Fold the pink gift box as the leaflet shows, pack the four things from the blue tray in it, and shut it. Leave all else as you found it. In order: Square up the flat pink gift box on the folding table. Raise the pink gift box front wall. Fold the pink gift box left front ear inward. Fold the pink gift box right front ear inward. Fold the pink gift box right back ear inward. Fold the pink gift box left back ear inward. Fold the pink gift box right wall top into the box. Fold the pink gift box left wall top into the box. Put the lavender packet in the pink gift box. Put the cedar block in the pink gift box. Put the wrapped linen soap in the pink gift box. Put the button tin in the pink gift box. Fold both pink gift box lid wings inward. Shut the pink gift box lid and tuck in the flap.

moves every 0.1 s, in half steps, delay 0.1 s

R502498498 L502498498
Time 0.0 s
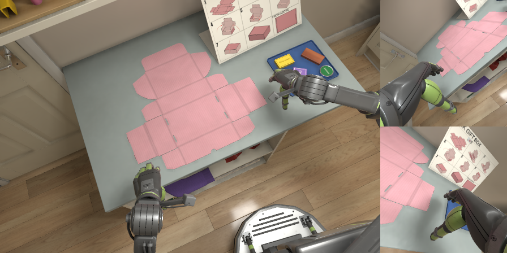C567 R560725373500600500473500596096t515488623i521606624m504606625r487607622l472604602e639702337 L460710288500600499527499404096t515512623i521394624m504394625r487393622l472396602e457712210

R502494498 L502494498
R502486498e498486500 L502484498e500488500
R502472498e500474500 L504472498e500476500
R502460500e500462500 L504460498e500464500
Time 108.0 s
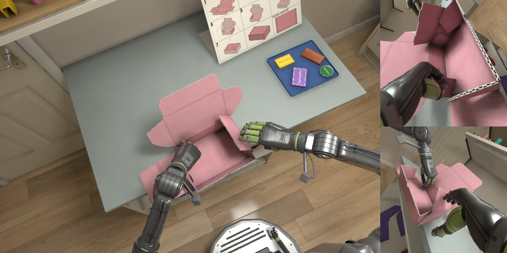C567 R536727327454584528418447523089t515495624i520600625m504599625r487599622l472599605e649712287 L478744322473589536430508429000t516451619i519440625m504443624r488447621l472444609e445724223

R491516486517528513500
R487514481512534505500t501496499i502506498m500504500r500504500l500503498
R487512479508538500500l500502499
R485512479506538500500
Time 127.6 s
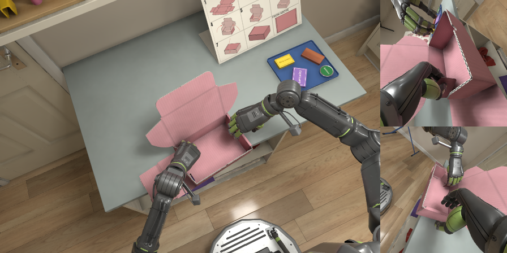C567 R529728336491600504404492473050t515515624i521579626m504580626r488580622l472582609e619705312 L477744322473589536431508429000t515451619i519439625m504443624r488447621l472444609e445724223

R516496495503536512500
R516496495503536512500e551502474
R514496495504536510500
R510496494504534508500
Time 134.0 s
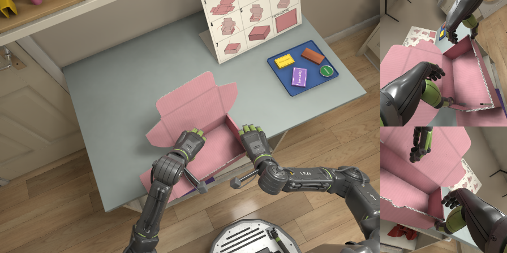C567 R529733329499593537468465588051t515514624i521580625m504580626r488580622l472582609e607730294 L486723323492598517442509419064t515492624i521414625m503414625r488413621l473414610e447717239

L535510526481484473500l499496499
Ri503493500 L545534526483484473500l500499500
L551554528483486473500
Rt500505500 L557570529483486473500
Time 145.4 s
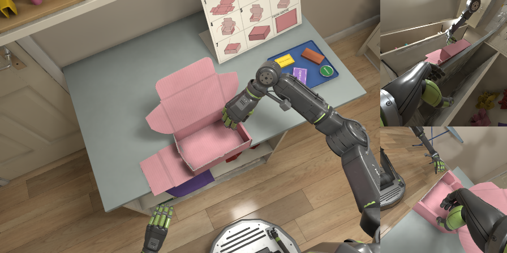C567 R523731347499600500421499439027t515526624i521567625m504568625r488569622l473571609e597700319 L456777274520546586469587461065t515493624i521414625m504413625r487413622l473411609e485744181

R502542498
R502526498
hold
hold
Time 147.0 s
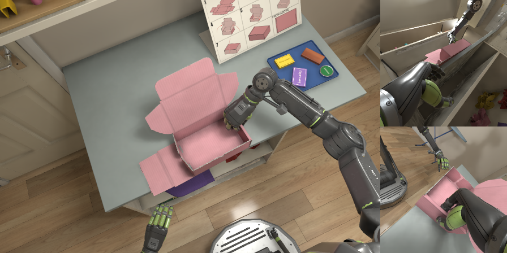C567 R523738347499600500421499438011t515527624i521552626m504553625r487551622l473553609e597702318 L456777274519546586469587460065t515493624i521414625m504413625r487413622l473411609e485744181

Rt501521495i499488496m500497498l500496500
Rt504536485i498480491m500493495l500499500
Rt505542478i498474486m500490494l500498500
Rt505539479i497472485m501493496r502493496l500499500
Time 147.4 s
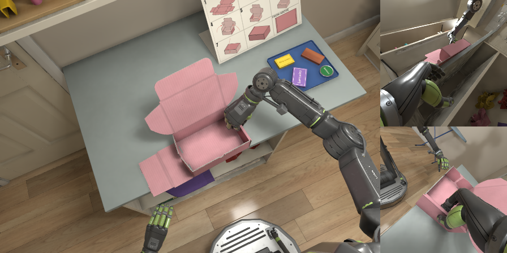C567 R523739347499600500421499439003t516533624i521552626m504550623r487548622l472550610e597702318 L456777274519546586469586460065t515493624i521414625m504413625r487413622l473411609e485744181

Rt504540479i496470484m501491496r502492496
Rt504539479r501493496
R502498496r501494497
R505498488
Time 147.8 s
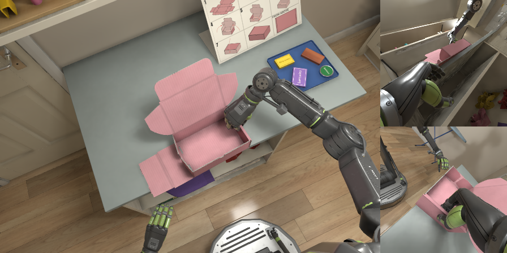C567 R523739347499600500421499438003t516532624i521551626m503549623r488547621l473549609e597702318 L456777274519546586469587460065t515493624i521414625m504413625r487413622l473411609e485744181

R509498480
R511498478
R511500478
R507506486
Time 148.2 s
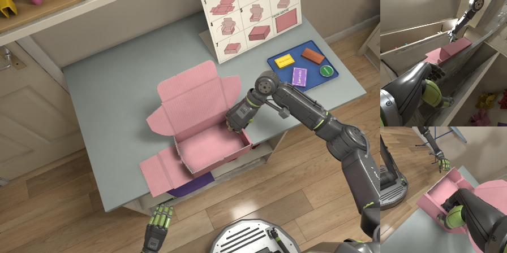C567 R525739343499600500421499439003t517532624i521551626m503549623r488546621l473549609e601704316 L456777274519546586469587460065t515493624i521414625m504413625r487413622l473411609e485744181

R502510494
R502512498
hold
hold
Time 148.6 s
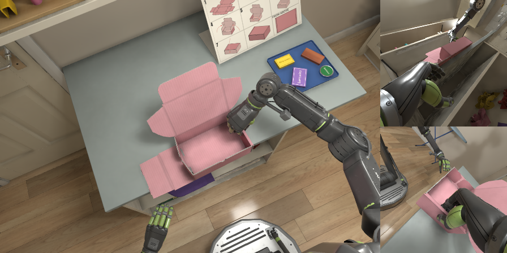C567 R525739342499600500421499439003t517532624i521551626m503549623r488546621l473549609e601704316 L456777274519546586469587461065t515493624i521414625m504413625r487413622l473411609e485744181

R502504498
R502500496r500497498 L502498502
R504498490 L504496510
R509498480 L505494518
R511498476 L507494522500502500500
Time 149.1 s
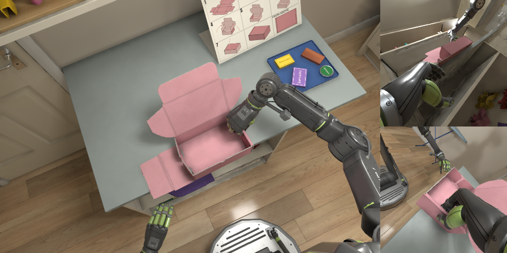C567 R525739341499600500421499439003t517532624i521551626m503549623r488546621l473549609e603705316 L456777276520546586469587460065t515493624i521414625m504413625r487413622l473411609e485744182

R511500478t503540479i496470483 L507496524e489502514
R507506486 L505496524
R502514494 L505496524
R502520498 L505494522
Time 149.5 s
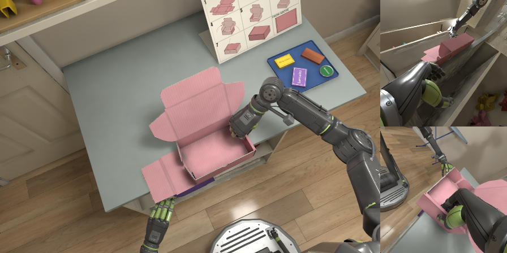C567 R527739338499600500421499439003t516532624i521551626m503549623r487546621l473549609e605706315 L457776281520547586469587461065t515493624i521414625m504413625r487413622l473411609e484744185

R502526498 L505492518500502500500
R502526498t505541478i497473486r501496498 L503486512
L500480506
L490464498500504500500
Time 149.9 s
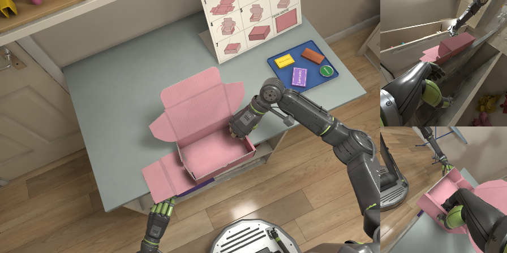C567 R527739338498600501421499439002t517532624i521551626m503549623r488546621l473549609e605706315 L458774284521546586469587461065t515493624i521414625m504413625r487413622l473411609e484745186

L480446495498508498500
R502526498 L482438497496512496500r500499500
L490436502496516496500
L498434508496520496500e452486494
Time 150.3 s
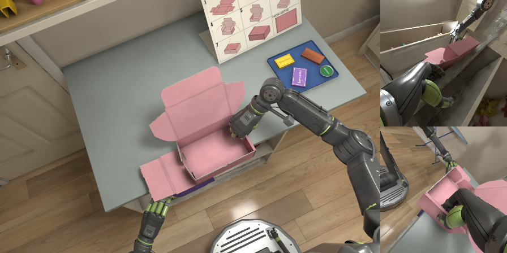C567 R527739338498600501421499439002t517532624i521551626m503549623r488546621l473549609e605706315 L456763283528548583467586462064t515493624i521414625m504414625r487413622l473411609e478743183

R502526498498500498500 L501432512496522494500
L505434516494524494500
R500526496 L509436518492526496500
L513438521490526498500
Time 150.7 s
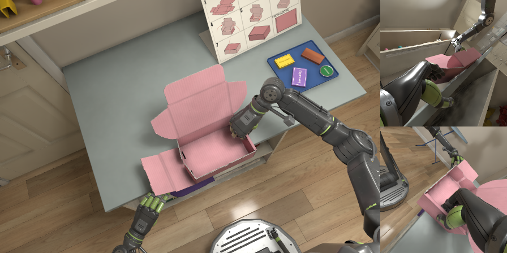C567 R527739338499600501421499439002t517532624i521551626m503548622r488545620l473549609e605706315 L457749286543549576464586464064t515493624i521414625m504414625r487413622l473411609e466739185

L517438521490528500500
L525444525492528498500m500498500
L531450531494528496500m500498501
L536458536494528496500i500499500m500498501
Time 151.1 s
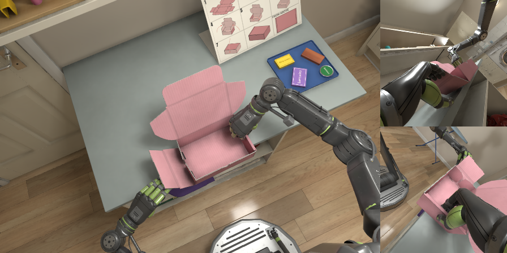C567 R527739338499600501421499439002t517532624i521551626m503548622r488545620l473549609e605706315 L462737290558553562458585467064t515493624i521415625m504414625r487413622l473411609e457736193

L540464538494526498500i500498500m501500500
L546474542496524500500i500497500m500501499
L546482540496522500500e487490555
L531490525
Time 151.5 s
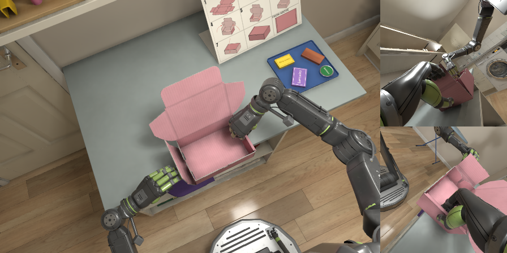C567 R527739338499600501421499439002t517532624i521551626m503548623r488545620l473549609e605706315 L471730298570554547454584473064t515493624i521415625m504413625r487413622l473411609e453734206

Li500498500
L504498502500500500500
L502500500
L504500504i500498500
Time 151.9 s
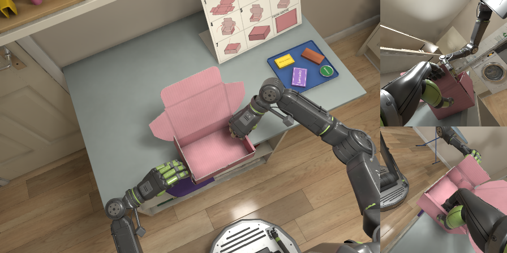C567 R527739338499600501421499439002t517532624i521551626m503548623r488545620l473549609e605706315 L474730300572554544453584473065t515493624i521414625m504414625r487413622l473411609e452733207

L511504525498506502500
L520506545496510502500
L524508549496508504500i499499500
L524508539494500508500m500499500l500499500
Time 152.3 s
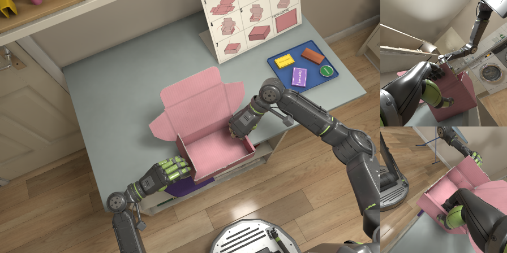C567 R527739338499600501421499439002t517532624i521551626m503548623r488545620l473549609e605706315 L476731305573555540451583474065t515493624i521412625m504414625r487413622l473411609e453732216

L519506519491486514500
L516504503491474520500t500501500i500499500r500499500
L514506493491470522500i500499500
L514506493489470522500t500501500m500499500r500499500l499499500
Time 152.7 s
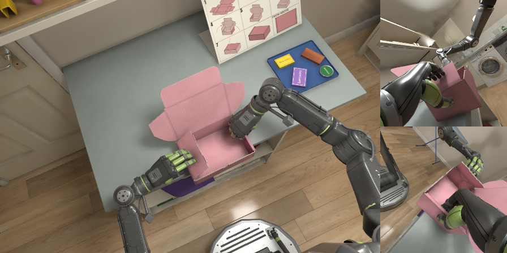C567 R527739338499600501421499439002t517532624i521551626m503548623r488545620l473549609e605706315 L479733309562565544446576463067t515494624i521411625m504413625r487412622l473411609e452733210

L514506495487470521500
L512506495485472521500t500501500r500499500l500498499
L512506495485472521500
L512506495483472521500t500502500m500498500r500498500l500498499
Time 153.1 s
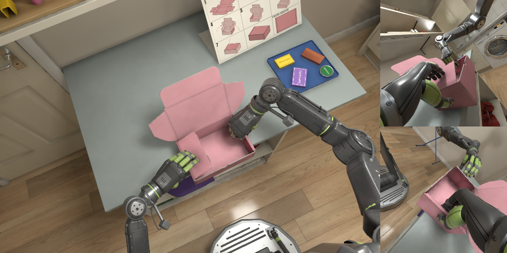C567 R527739338499600501421499439002t517532624i521551626m503548623r488545620l473549609e605706315 L481734307541578548445562445069t515494624i521409625m504412625r487411622l473410609e449731201

L510504492481474519500l500499500
L508504492479476519500t500502500i500501501m500498501r500498500l500499500
L508504494477476519500i500502501l500499500
L508504494475476519500
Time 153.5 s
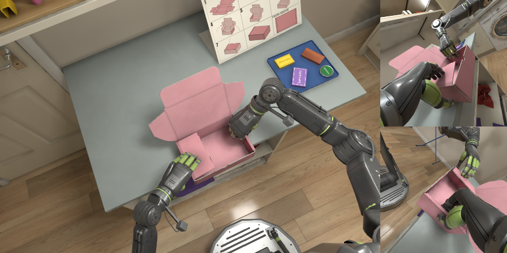C567 R527739338499600501421499439002t517532624i521551626m503548623r488545620l473549609e605706315 L483735305520589542449546427073t515496624i521408626m504409625r487409622l473408608e447730201

L506500496471478513500i500503500m500501500
L506496498470478507500
L506494498468480504500m501502500
L506496498468482502500m501503500
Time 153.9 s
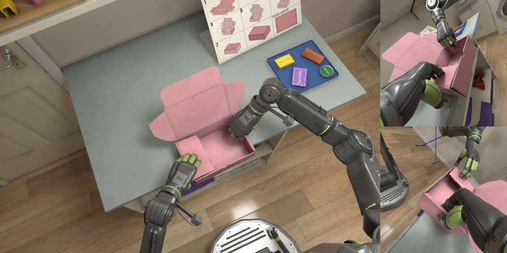C567 R527739338499600501421499439002t517532624i521551626m503548623r488545620l473549609e605706315 L483735304507597525460525412073t515497624i521410626m504407625r487409622l473407608e448729210

L502504498480488501500i500499500
L498516496m500505500
L496522496
L496526496m500507500
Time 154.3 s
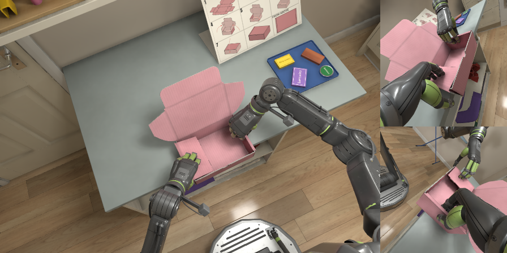C567 R527739338498600501421499439002t517532624i521551626m503548623r488545620l473549609e605706315 L484735303505599515466516407074t515497624i521410626m505406625r487408621l473407608e448729213

L496528498
L496530500m500507500r500503501
Lr500505501
Lm499504500r499507501
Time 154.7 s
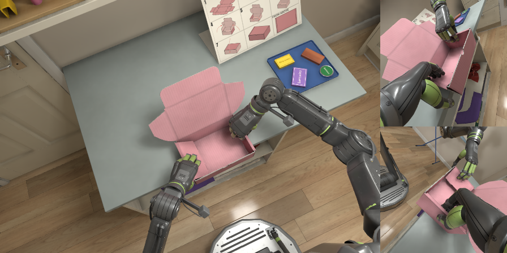C567 R527739338498600501421499439002t517532624i521551626m503548623r488545620l473549609e605707315 L484739303504599515466516407071t515497624i521410626m505411625r488405621l473406607e449730212

L496510498m499502500r499507501l499502501
Lm499501500r499508501
Lr499508501l498502501
L496508500t500498500m500502500r500503501l499507502
L498504502496504500500t500492500i500503500l499508502
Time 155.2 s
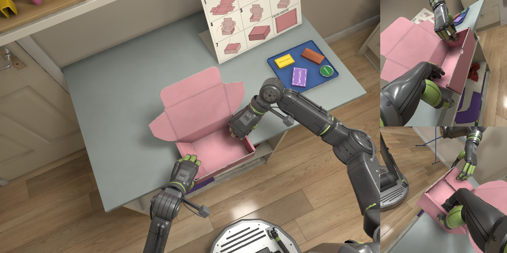C567 R527739338498600501421499439002t517532624i521551626m503548623r488545620l473549609e605707315 L484739303504599515465516408071t515497624i521410626m504412625r488405621l473406608e449730212

L498500504496510500500r500502500e499498512
L498504508496522500500t500493500i500503500m500503500r500501500l500506501
L495508514498532502500t500495500i500503500m500504500l500506501
L493510516500538502500t500503500m500501500r500507500l500501500
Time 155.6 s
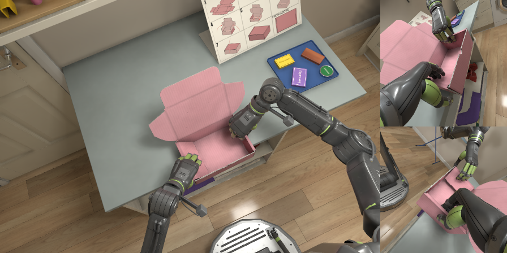C567 R527739338498600501421499439002t517532624i521551626m503548623r488545620l473549609e605707315 L484739304505599514454514412060t515488624i521413626m504414625r488407622l473413609e447728215

L493508516500538502500t500501500i500499500r500506500l499500500
L495508514500536502500t500494500i500502500m500502500r500510500l499500500
L497510514498536502500r500501500l500501500
L499512512496536502500t500493500i500503500r500501500
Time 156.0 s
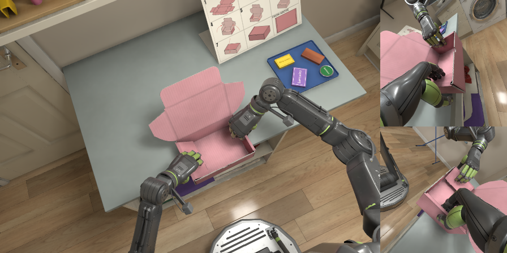C567 R527739338499600501421499439002t517532624i521551626m503548623r488545620l473549609e605707315 L483741307507599512432513428055t515485624i521415626m504415625r488415621l472414609e444724220

L501512512494536504500t500495499i500503500m500503500r500501500
L502512510492536504500i500503500m500504500r500501500l500501500
L502512508494532504500t500496500i500504500m500505500
L500510506494522504500t500497500i500504500m500504500r500501500
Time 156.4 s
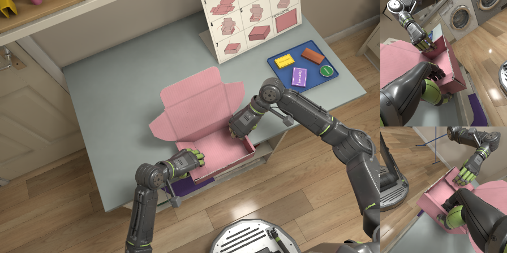C567 R527739338499600500421499439002t517532624i521551626m503548623r488545620l473549609e605707315 L483743309507600505414509449046t515479624i521419626m504418625r488415621l473416609e445721229

L498510504496514506500t500497500m500504500
L500510502496506506500t500497500i500504500m500504500l500501500
L498508500496502506500t500497500m500504500
L498508498498500506500t500497500i500504500m500504500
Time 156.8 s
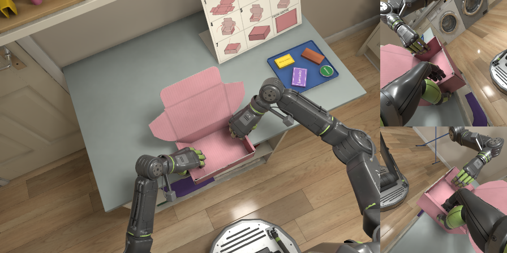C567 R527739338498600500421499439002t517532624i521551626m503548623r488545620l473549609e605707315 L482746310504600502410504457038t515475624i520422626m504423625r488416622l473417609e445719232

L496510498498500510500t500497499i500504499r499501500
L488514495493498516500t500497499i500504499m500504500
L484512495491498518500t500497500r500501500
L490508496t500498500r500501500
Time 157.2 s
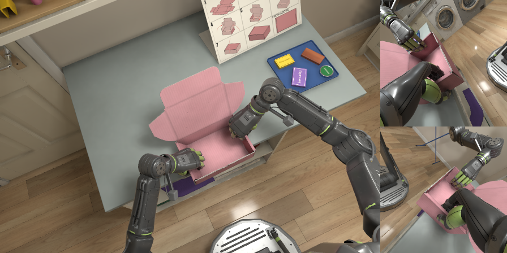C567 R527739338498600500421499439002t517532624i521551626m503548623r488545620l473549609e605707315 L481748309495600498410495457031t516472623i521425625m504425625r487417622l473417609e445718233

Lt500498500i500504500
L492506498498500502500r500501500
Lr500501500
L494508498r500501500
